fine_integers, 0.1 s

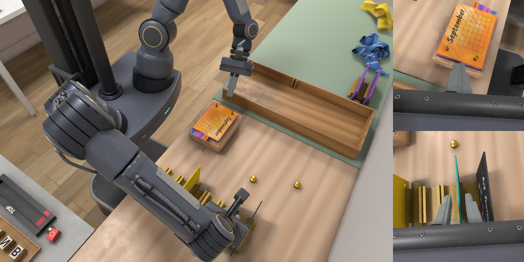R 563 -192 114, -1 57 -82, 100 -5 -5, 22. L 354 214 110, 14 -63 -77, -98 -22 0, 0. Base. Camera 626 -473 849, -31 51 -80, 85 52 0
56341,-19195,11354,-19245,-18008,-5533,2246,35425,21356,10957,20334,-16319,7421,0,0,0,0

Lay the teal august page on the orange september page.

56211,-19201,9179,-19273,-18037,-5526,2246,35421,21361,10954,20325,-16298,7424,36,6,-2,1
